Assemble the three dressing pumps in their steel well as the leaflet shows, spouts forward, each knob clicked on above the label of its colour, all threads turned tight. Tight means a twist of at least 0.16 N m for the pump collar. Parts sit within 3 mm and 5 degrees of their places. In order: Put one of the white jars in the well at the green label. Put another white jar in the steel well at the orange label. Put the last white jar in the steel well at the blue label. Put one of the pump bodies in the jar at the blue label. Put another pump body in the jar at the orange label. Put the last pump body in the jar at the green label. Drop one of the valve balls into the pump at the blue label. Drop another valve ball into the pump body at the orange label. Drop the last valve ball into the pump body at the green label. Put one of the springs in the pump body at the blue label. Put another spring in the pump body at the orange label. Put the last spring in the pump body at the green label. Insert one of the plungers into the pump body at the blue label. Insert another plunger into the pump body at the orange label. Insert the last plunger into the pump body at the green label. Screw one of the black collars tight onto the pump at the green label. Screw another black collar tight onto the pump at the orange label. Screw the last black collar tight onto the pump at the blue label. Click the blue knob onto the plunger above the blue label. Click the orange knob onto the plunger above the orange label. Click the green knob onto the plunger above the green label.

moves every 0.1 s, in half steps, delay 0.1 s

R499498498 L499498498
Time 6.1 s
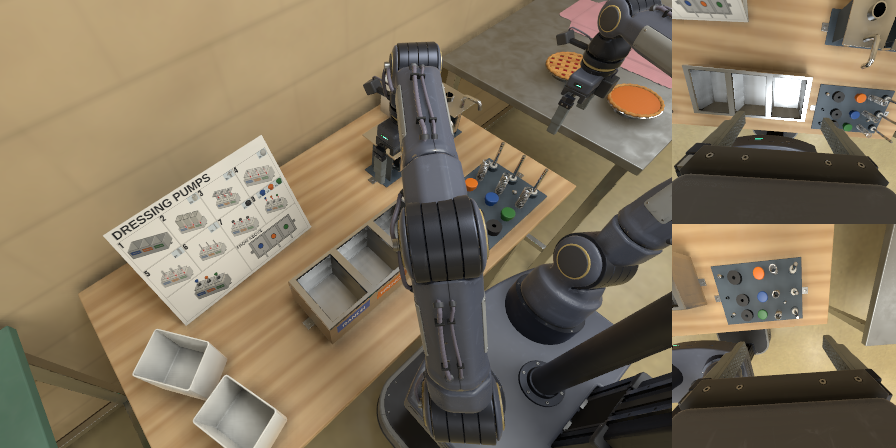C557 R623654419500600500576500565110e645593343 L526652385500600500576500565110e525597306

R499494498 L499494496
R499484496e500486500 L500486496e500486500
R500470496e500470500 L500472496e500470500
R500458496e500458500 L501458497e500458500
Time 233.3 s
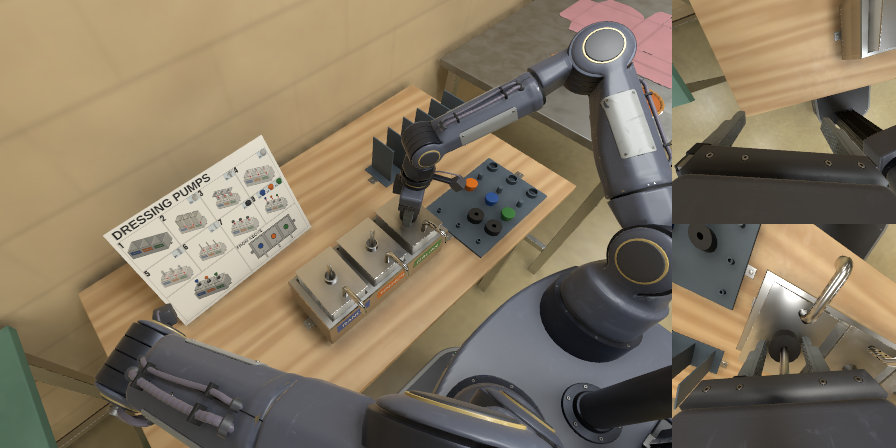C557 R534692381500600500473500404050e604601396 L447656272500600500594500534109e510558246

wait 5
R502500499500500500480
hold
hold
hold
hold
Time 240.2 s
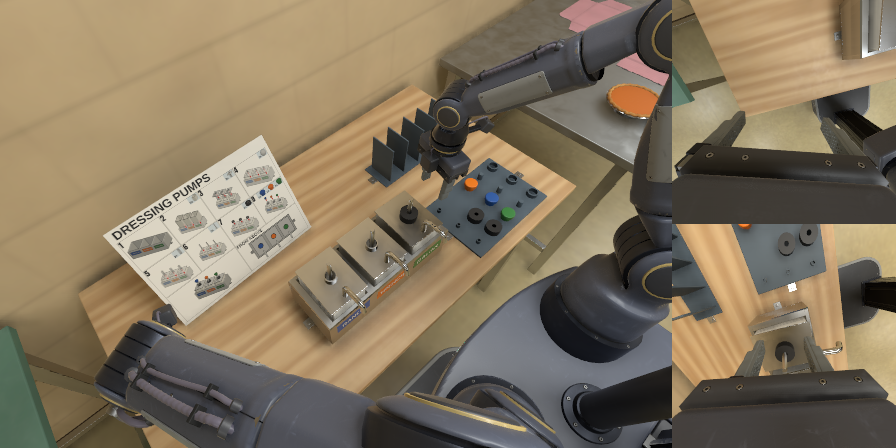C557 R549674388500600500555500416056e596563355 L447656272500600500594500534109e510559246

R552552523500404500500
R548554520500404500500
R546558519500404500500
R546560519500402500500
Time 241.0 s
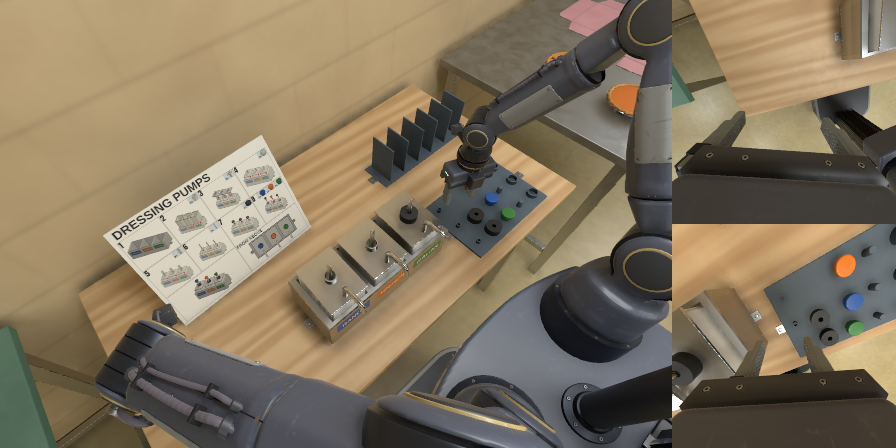C557 R569700398500600499588500548056e607575377 L447656272500600500594500534109e510559246

R547554521503408501500e533542547
R548554520500414500500
R547550521500432500500
R544548519500452500500
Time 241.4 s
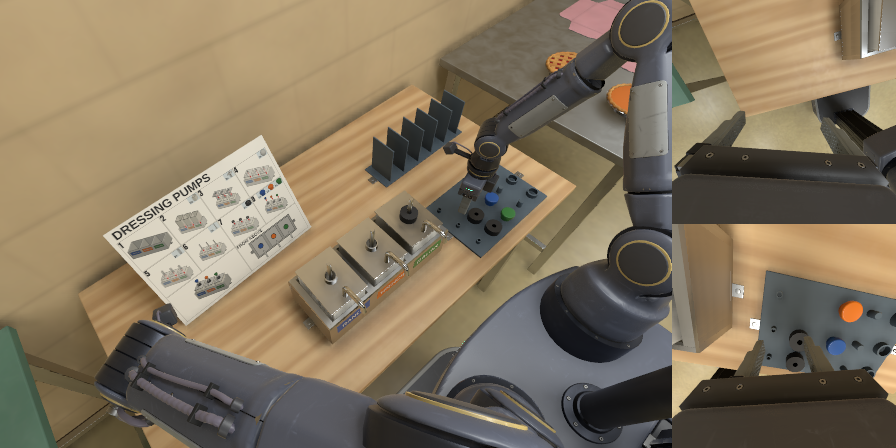C557 R579711402500600500545500589056e613584386 L447656272500600500594500534109e510558246

R535538514500474500500
R523524508500490500500
R512510504502496499500
hold
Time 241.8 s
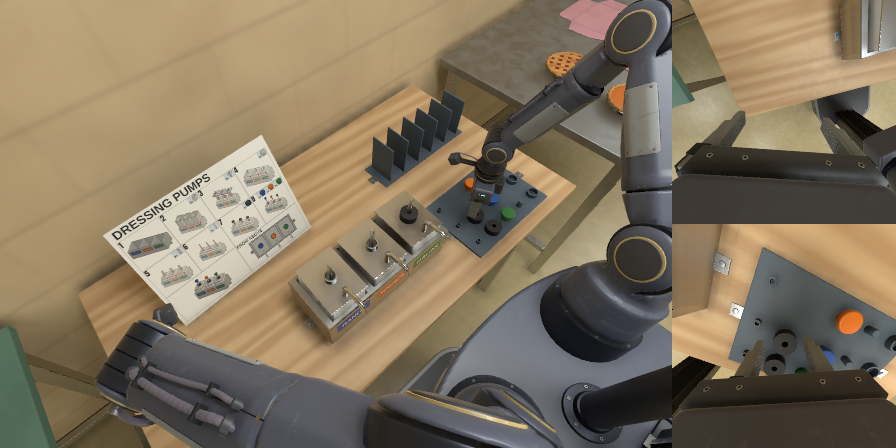C557 R584717404500600500533500594056e615588390 L448656273500600500594500534109e510558246

hold
hold
R515504494
R527512492
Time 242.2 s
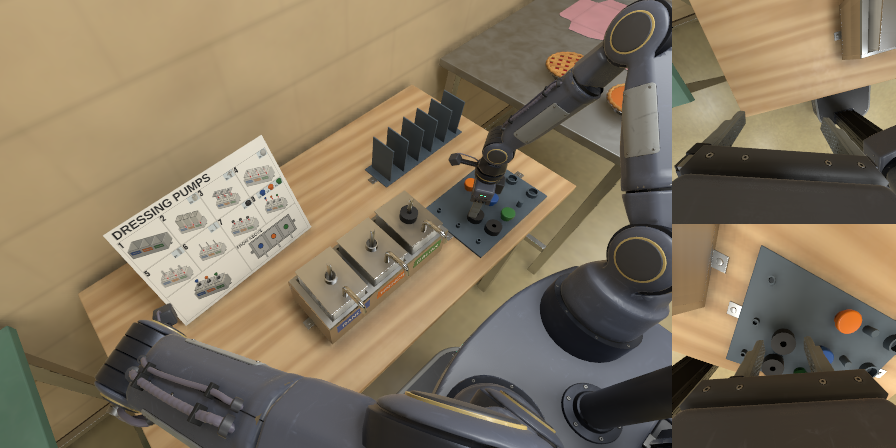C557 R585718404500600500533500594056e615588390 L447656273500600500594500534109e510558246

R525528493
R513544495501502502500
R506546498
R502534499500500500500
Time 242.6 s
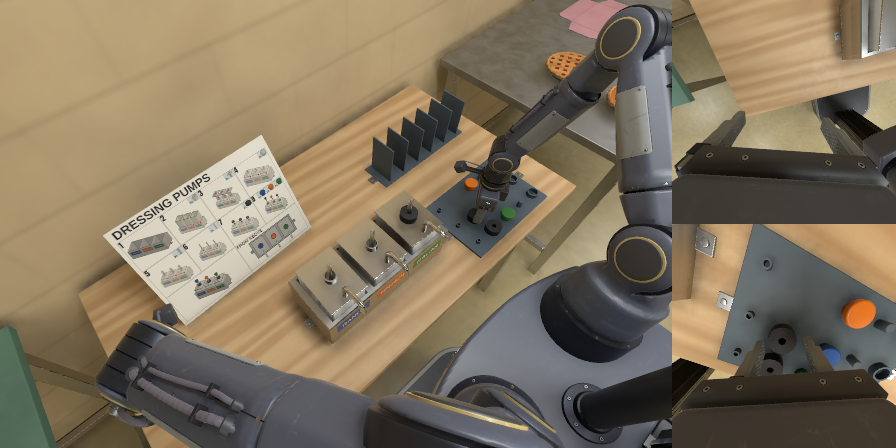C557 R588724403500600500534500594056e614591392 L448656272500600500594500534109e510558246

R502516499
hold
hold
R501498497500500500474
hold
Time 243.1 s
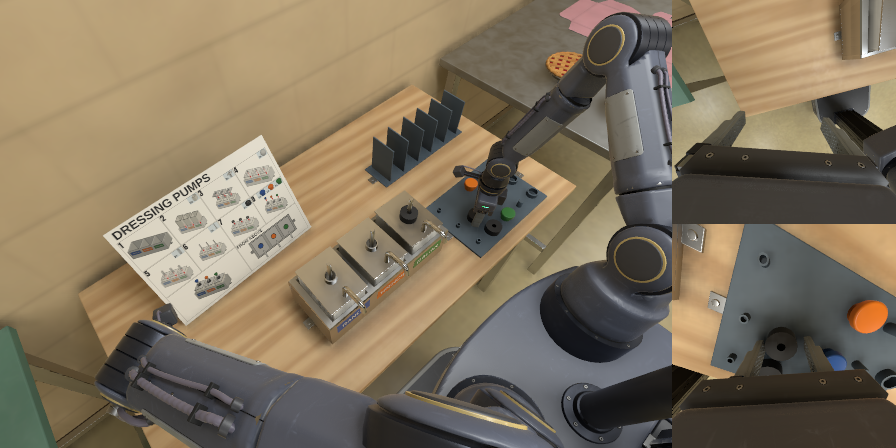C557 R589728403500600500533500594056e612595394 L447656272500600500594500534109e510558246

hold
hold
hold
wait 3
R500480500
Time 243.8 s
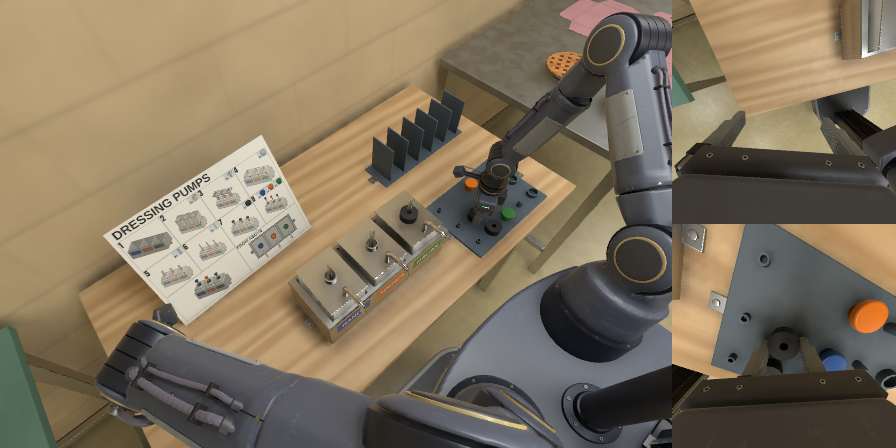C557 R589728403500600500533500594043e612595394 L447656273500600500594500534109e510558246

R499458498500496500500
R493432494500484500500
R485412489500468500500
R475402484500444500500
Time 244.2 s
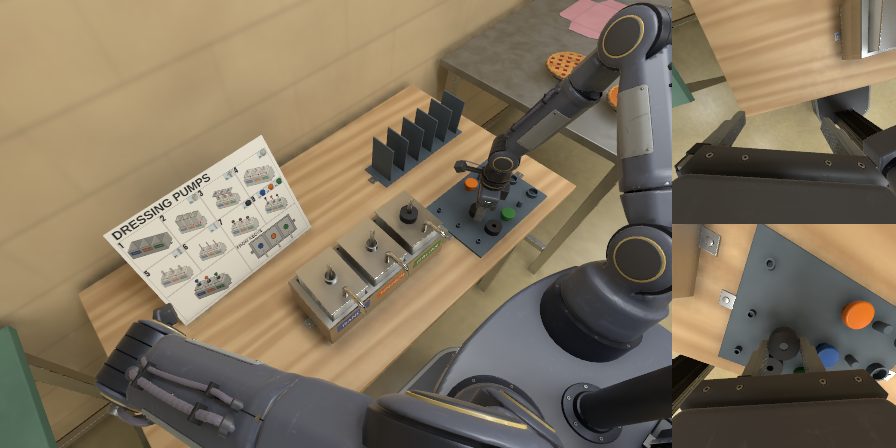C557 R588720403500600500529500596043e616589390 L447656273500600500594500534109e510558246

R467402481500426500500
R459410477498416501500
R456416474498414501500
R452418471500414500500
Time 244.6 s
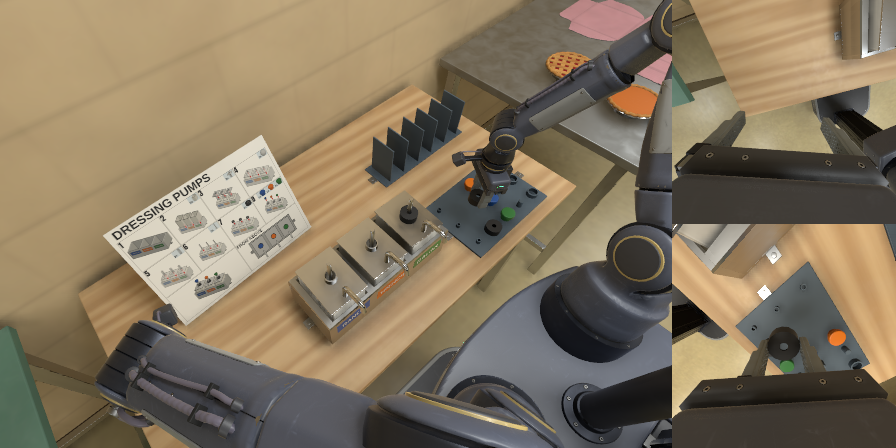C557 R580698399500600500473500596043e625576380 L448656272500600500594500534109e510558246

R447420469500412500500
R442424467500412500500
R440430465500414500500
R437434464500414500500e494500500
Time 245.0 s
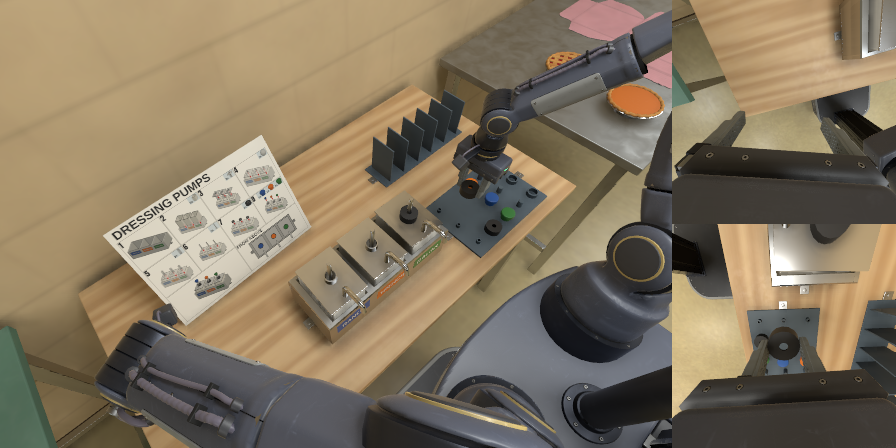C557 R568681392500600500421500562043e626572375 L447656272500600500594500534109e510558246

R431436460498412501500
R428446459498414501500
R425452456500414500500
R420458454500412500500
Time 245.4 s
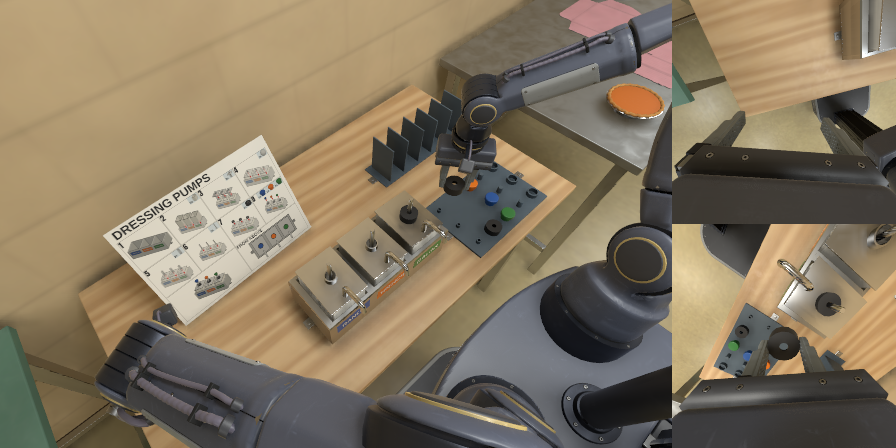C557 R554669384500600500400500503043e621574377 L447656272500600500594500534109e510559246

R417464453500412500500
R420474454501416502500
R418478454499416503500
R415480451498414501500
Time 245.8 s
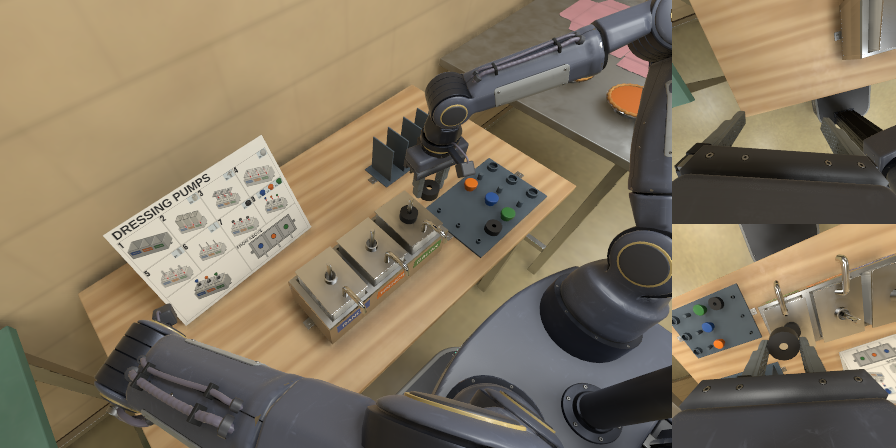C557 R536662375500600500418500443043e608579382 L447656272500600500594500534109e510558246

R415484451500414500500
R417496453501420502500
R426512458501432502500
R442536467501448502500e433548504
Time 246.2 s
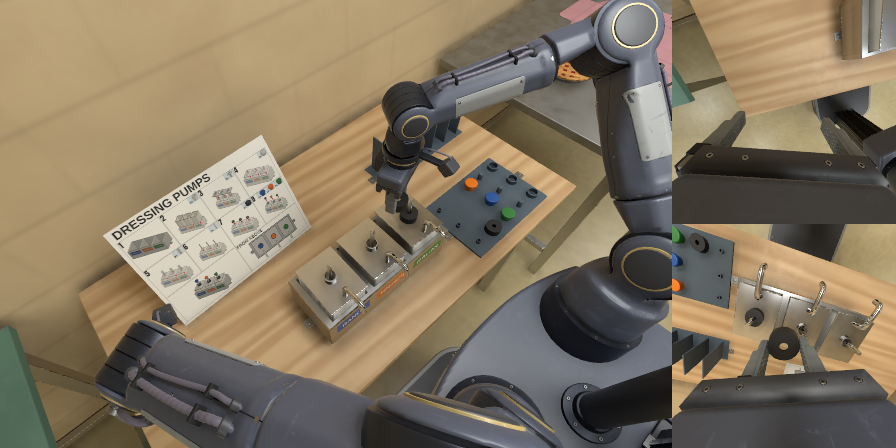C557 R518660365501600500464500407043e590587383 L447656272500600500594500534109e510558246

R461556476501466502500
R480564488499482503500
R493562494
R502548499
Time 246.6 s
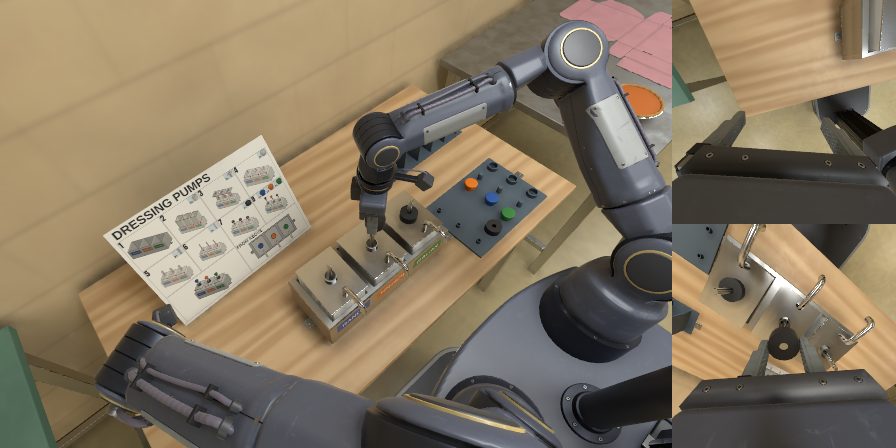C557 R510672361500600500486500401043e582596385 L447656272500600500594500534109e510559246

R504532499500500500500
R504516500
hold
hold
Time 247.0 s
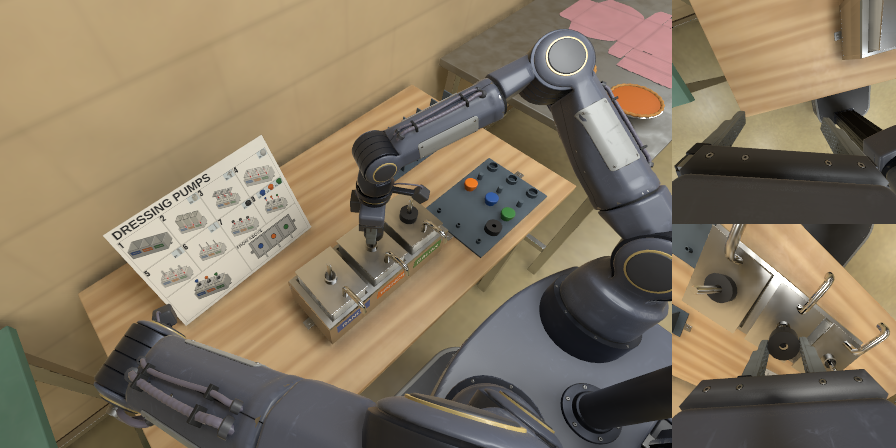C557 R510678361500600500486500401043e581597385 L447656272500600500594500534109e510559246

hold
hold
R502498499
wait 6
R502500499
R498502501
R498506501
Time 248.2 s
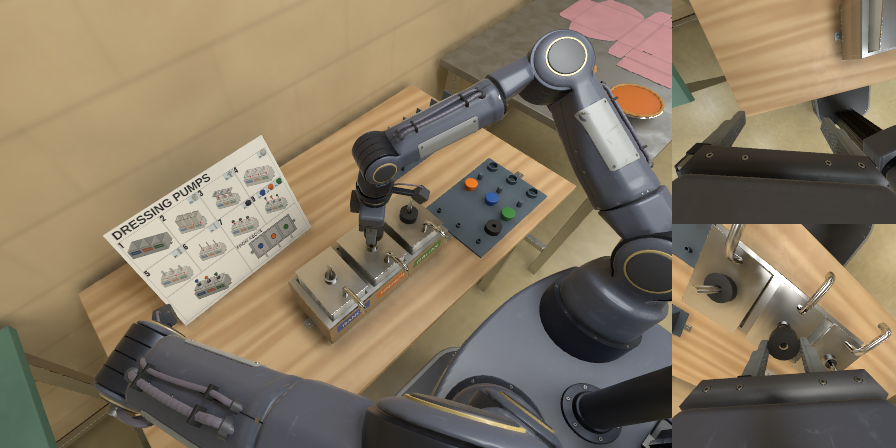C557 R510678361500600500486500401043e581598385 L447656272500600500594500534109e510559246

R500508500
R502510499
R502510499
R502510499
